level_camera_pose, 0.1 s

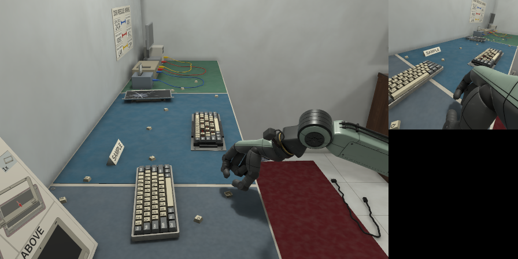R 96 462 691, -49 85 -19, -37 -1 93, 14, tips 22 33 129, 23 80 131, 7 53 90, -13 49 80. Base. Camera 505, 0 41 91, 100 0 0
R524615423451585481463499593014t500500500i500500500m500500500r500500500 B500500500

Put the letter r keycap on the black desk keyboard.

R523618423450584480463500593014i499500500r501500500
